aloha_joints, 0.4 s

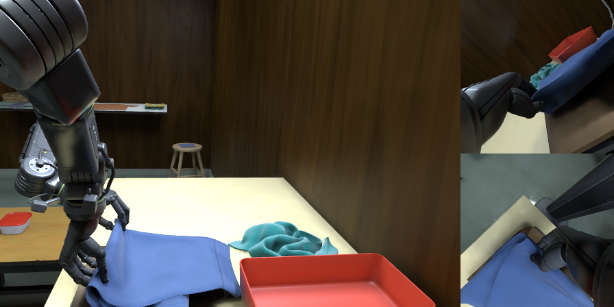R joints 65 26 -126 99 53 -52 -87, 358 -118 87, 59 0 -81, -81 -1 -59, 1, tips 15 38 102, 16 53 106, 2 50 105, -10 47 101, -24 47 92. L joints 22 32 -98 96 -47 -76 113, 356 88 87, 44 0 -90, -90 0 -44, 1, tips 14 -37 102, 17 -52 106, 4 -50 105, -11 -47 103, -24 -46 92. Torso joints 937. Base. Camera 461 -740 454, 16 96 -23, 99 -16 4
[0.380, 0.552, -1.703, 1.670, -0.817, -1.333, 1.981, 0.02, 0.014, -0.037, 0.102, 0.017, -0.052, 0.106, 0.004, -0.050, 0.105, -0.011, -0.047, 0.103, -0.024, -0.046, 0.092, 1.131, 0.459, -2.197, 1.728, 0.925, -0.912, -1.522, 0.01, 0.015, 0.038, 0.102, 0.016, 0.053, 0.106, 0.002, 0.050, 0.105, -0.010, 0.047, 0.101, -0.024, 0.047, 0.092, 0.937, 0.000, 0.000, 0.000]

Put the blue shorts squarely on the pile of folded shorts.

[0.230, 0.523, -1.620, 1.574, -1.001, -1.312, 2.029, 0.00, 0.019, -0.068, 0.082, 0.017, -0.027, 0.094, 0.004, -0.039, 0.100, -0.010, -0.044, 0.102, -0.024, -0.046, 0.092, 1.058, 0.459, -2.215, 1.742, 0.786, -0.912, -1.420, 0.01, 0.019, 0.068, 0.081, 0.017, 0.028, 0.095, 0.004, 0.039, 0.100, -0.010, 0.044, 0.100, -0.024, 0.047, 0.092, 0.937, 0.000, 0.000, 0.000]
